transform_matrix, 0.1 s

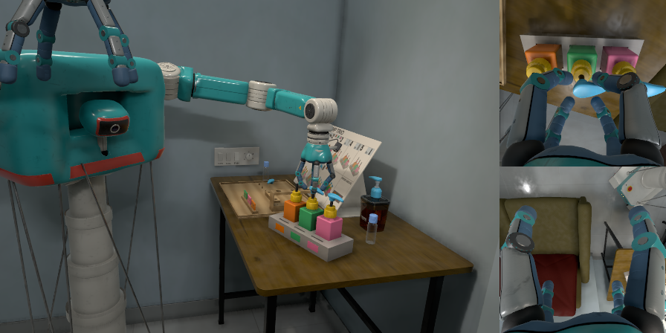R 513 -319 1215, 0 0 -100, 0 100 0, 126, tips 0 -73 123, 72 0 123, 0 72 123, -72 0 123. L 546 349 917, 0 0 -100, 91 41 -1, 35, tips 0 24 123, 25 0 123, 0 -24 123, -25 0 123. Base. Camera 895 -562 1222, -51 82 -26, 84 53 3
right matrix: -1.000 0.001 -0.001 0.513 0.001 1.000 0.000 -0.319 0.001 0.000 -1.000 1.215; gripper: 0.126; thumb: 0.000 -0.073 0.123; index: 0.072 0.000 0.123; middle: 0.000 0.072 0.123; ring: -0.072 0.000 0.123
left matrix: -0.413 0.911 -0.005 0.546 0.911 0.413 -0.003 0.349 -0.001 -0.005 -1.000 0.917; gripper: 0.035; thumb: 0.000 0.024 0.123; index: 0.025 0.000 0.123; middle: 0.000 -0.024 0.123; ring: -0.025 0.000 0.123
base: 0.000 0.000 0.000

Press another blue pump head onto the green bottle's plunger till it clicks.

right matrix: -1.000 0.001 0.000 0.513 0.001 1.000 0.000 -0.319 0.000 0.000 -1.000 1.215
left matrix: -0.413 0.911 -0.004 0.546 0.911 0.413 -0.003 0.350 -0.001 -0.005 -1.000 0.913; thumb: 0.000 0.025 0.123; middle: 0.000 -0.025 0.123; ring: -0.024 0.000 0.123
